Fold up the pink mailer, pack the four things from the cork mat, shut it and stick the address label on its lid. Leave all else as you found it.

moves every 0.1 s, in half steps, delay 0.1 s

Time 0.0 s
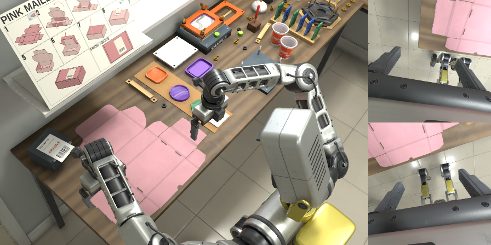C553 R537756435500600500572500570110e605713456 L462763379500600500572500570110e500716318

hold
R500496500 L500496500
R500484500e500484500 L500484500e500484500
R500468500e500466500 L500468500e500466500
R500454500e500456500 L500454500e500456500
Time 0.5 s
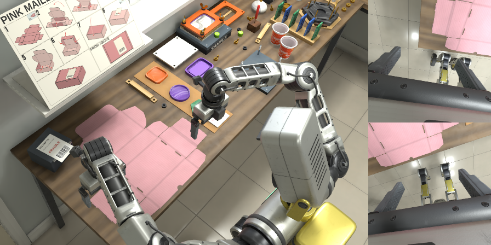C553 R537752435500600500572500570110e605710456 L462759379500600500572500570110e500713318

R500446500e499454498 L500446500e501454502
R500448500e499454498 L500448500e501454502
R500454500e499456498 L500454500e501454502
R500460500e500458500 L500460500e500458500
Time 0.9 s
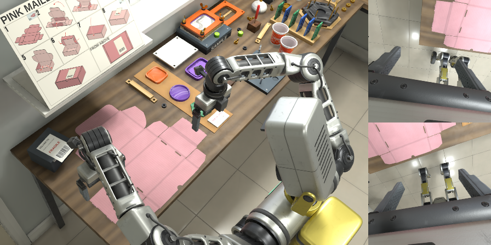C553 R537742435500600500572500570110e605700456 L462748379500600500572500570110e500703318

R500460500e500458500 L500460500e500458500
R500460500e500458500 L500460500e500458500
R500460500e500458500 L500458500e500458500
R500466500e501460502 L500464500e497460499
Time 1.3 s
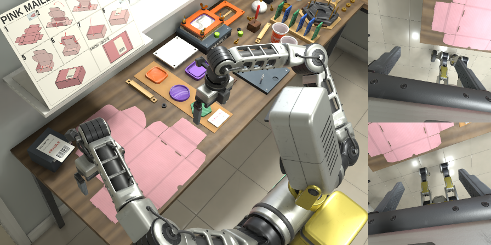C553 R537733435500600500572500570110e605691456 L462739379500600500572500570110e500694318

R500478500e501470504 L500478500e497470497
hold
L500502500
hold
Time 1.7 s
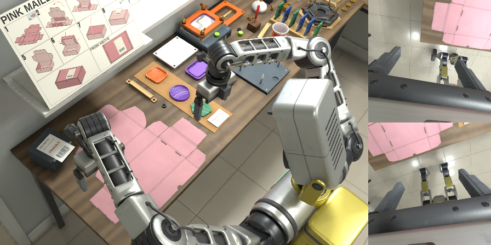C553 R537730435500600500572500570110e605688456 L462737379500600500572500570110e500690318

hold
hold
B504500501
B515500506
B531500512
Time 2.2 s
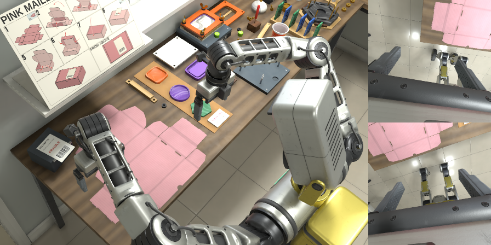C553 R537730436500600500571500570110e603688458 L461737379500600500571500570110e499690319

B541501516
B541501515
B530500511
hold
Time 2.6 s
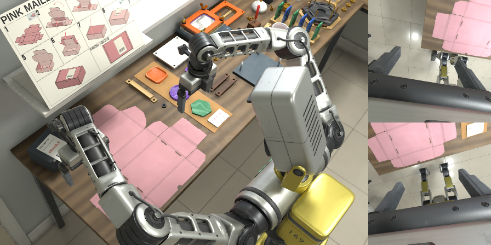C553 R521730444500600500568500573110e588688469 L448737384500600500568500573110e489690326

hold
hold
hold
hold
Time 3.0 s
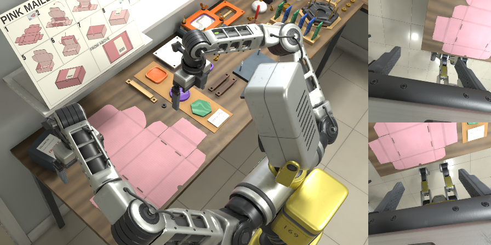C553 R521730445500600500568500573110e588688469 L448737384500600500568500573110e489690326

hold
hold
hold
hold
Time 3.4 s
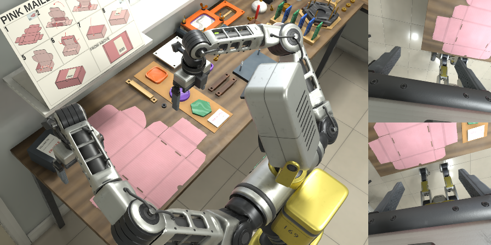C553 R521730445500600500568500573110e588688469 L448737385500600500568500573110e489690326

L499500498
L497500492500498500500
L494500483501492502500
L489498474501488502500
L485498463503484503500e509502471
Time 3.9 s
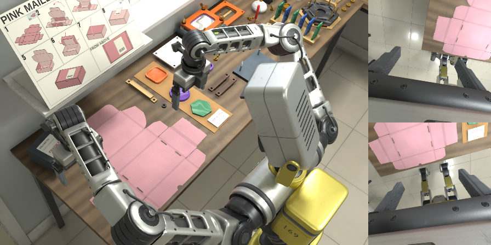C553 R521730445500600500568500573110e587688469 L447737382499600500565500576110e489691323

L483502451503480503500e512502462
L481504441503476503500e512508456
L481508435505472502500e512514449
L484516429506470500500e514518444
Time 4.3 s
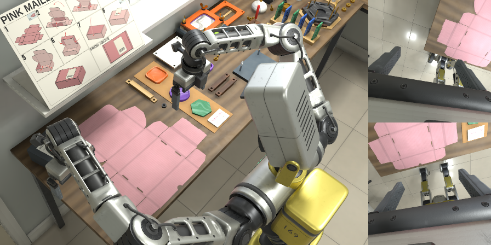C553 R521730445500600500568500573110e587688469 L443737371497600503553499585110e492693314

L485524427506468500500e516524442
L489532427508466497500e516532442
L493540432509466497500e515540440
L498550439511468494500e514546442
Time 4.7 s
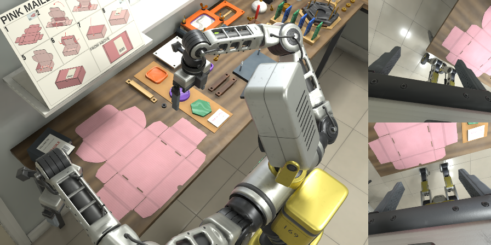C553 R521730445500600500568500573110e587688469 L441743356496600508531493595110e495699301

L504560450512470492500e509554448
L509570465513470489500
L513576483512474487500
L520578502514478485500e496570472
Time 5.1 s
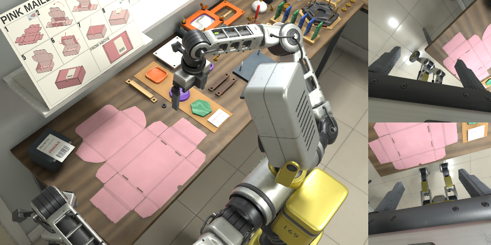C553 R521730445500600500568500573110e587688469 L442756347500599517508483598110e497713291

L524578521514482485500e491578480
L530576543514486485500e488576489
L534572560512492485500e482572502
L539564575510496486500e476570515
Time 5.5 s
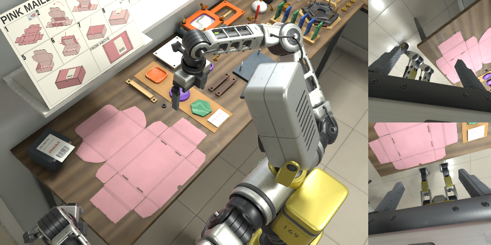C553 R521730445500600500568500573110e587688469 L447773353508596528494473596110e494728288

L546554588511500488500e473570524
L548542595509504490500e467566533
L552530600508508493500e466548542
L553518602507510495500e464530549
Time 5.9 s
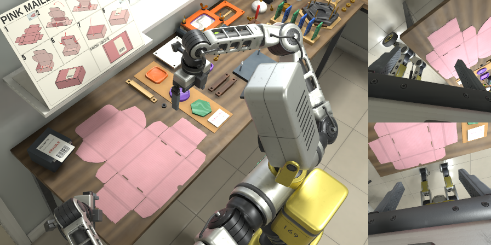C553 R521730445500600500568500573110e587687469 L457784372517593534492467594110e488742295

L557512597506512498500e465522552
L558506592504512501500e468520554
L557502584501512502500e470512553
L556498574501514504500e472504554
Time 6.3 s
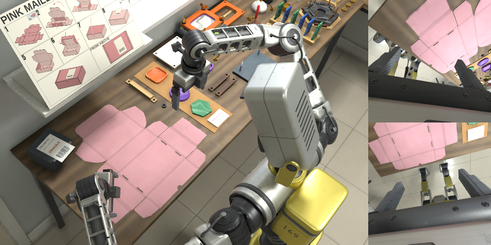C553 R521730445500600500568500573110e587688469 L469786392521591535500464593110e480746307

L552494564500514506500e475496551
L549492555500512506500e480494545
L544492546500510506500e483492542
L538494535500508506500e487488534
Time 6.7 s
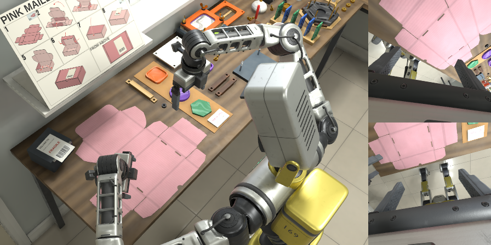C553 R521730445500600500568500573110e587687469 L480785406520592533510465593110e476745317

L529496528498508507500e488486534
L525496523499506504500e492488524
L519496517499504504500e494490519
L512498511e496490512
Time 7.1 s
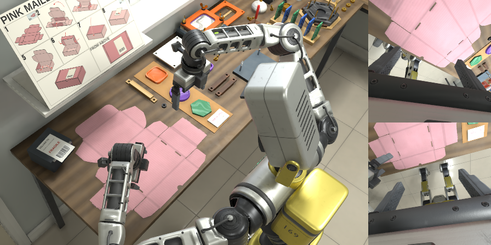C553 R521730445500600500568500573110e587687469 L486784411518593531516466593110e474742323

L506498504501502502500e499498509
L503500501500502500500e499500504
hold
hold
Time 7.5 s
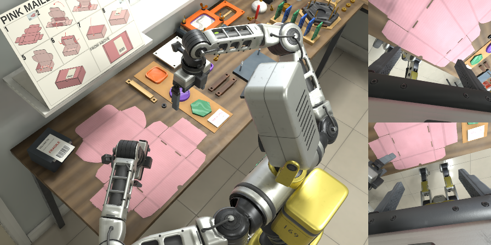C553 R521730445500600500568500573110e587688469 L487784412517594531518466592110e473742324

hold
R498498505483518506500 L500500500
R496494512463536515462 L503500501500500500460
R495486521443554520500 L506500504500500500460
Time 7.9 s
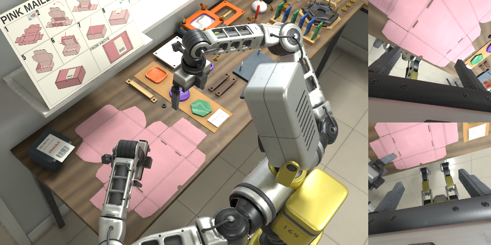C553 R520730445497600492574508567107e591690473 L487784412517594531518466592109e473742324

R495476527431568520500 L506500504500500500460
R493466534425574516500e581546563 L505500502500500500480
R494458544422574514500e584546553 L505500502
R498452554419572511500e584550547 L505500502
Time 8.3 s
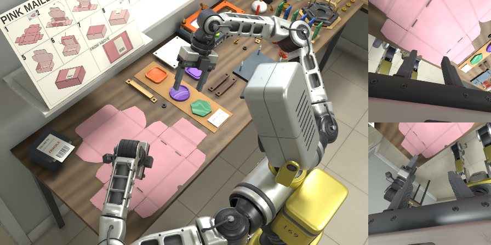C553 R519724452470583453591540512072e607699487 L488784413517594531518466592050e473742325

R499448564417570506500 L505500502
R503446575414568503500 L505500502
R508446584414566503500 L505500502
R514448595411562501500
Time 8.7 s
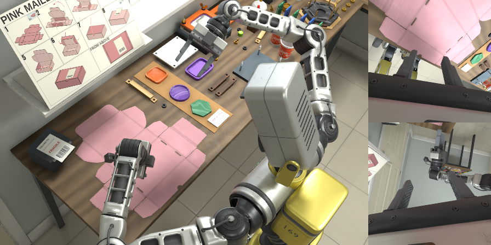C553 R519713466437545437577528443072e624711493 L489784414517594531518466592050e473742326

R520452599409556500500 L503500503
R524458606409552500500e571538498 L503500503
R530464610407550501500 L505500502
R537472612405546501500 L505500502
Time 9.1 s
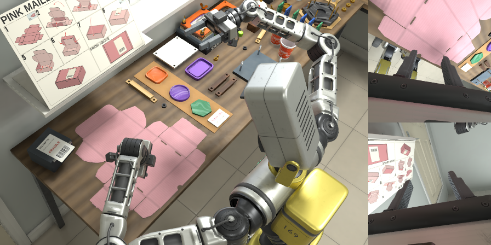C553 R523703488413506452546477414072e640720494 L490784414517594531518466592050e473742326

R542482613405540501500 L505500502
R543492610406536503500 L503500503
R544500607406534505500 L503500503
R544512601407530507500 L505500502
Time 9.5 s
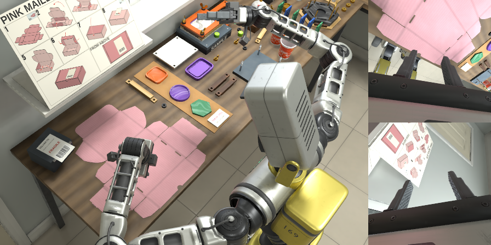C553 R532700512403482484524423441072e651727491 L491784415517594531518466592050e473742327

R544520595408528509500 L505500502
R538530584408526509500 L505500502
R535536575408524511500 L505500502
R529548564409520513500 L505500502
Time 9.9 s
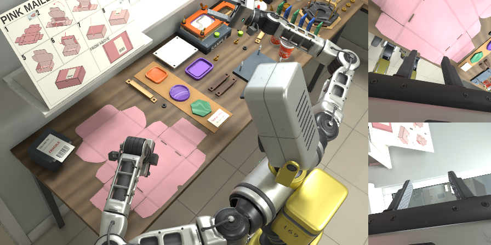C553 R541705531405477519523403498072e657731488 L492784415517594531518466592050e473742328

R524556555409518513500 L503500503
R515564542411518512500 L503500503
R508566529413518511500 L505500502
R499574515413516511500
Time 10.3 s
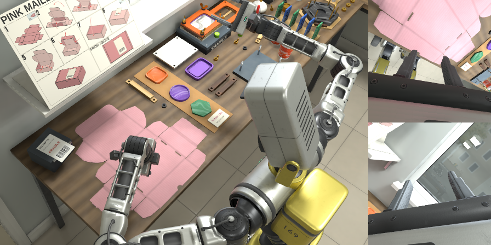C553 R545717542411491544535424555072e659734488 L493784416517594531518466592050e472742329

R492578501415516511500 L505500502
R484586484415514506500
R479588471417514504500 L505500502
R474588456418514501500 L505500502
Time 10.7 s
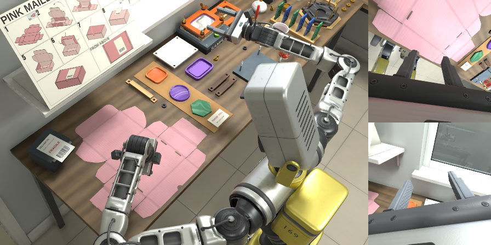C553 R543734541416516552546472584072e656735489 L494784416517594531518466592050e472742329

R471590440419516499500 L505500502
R470590426420516494500 L503500503
R471590413420514490500 L503500503
R475586399424514484500 L503500503
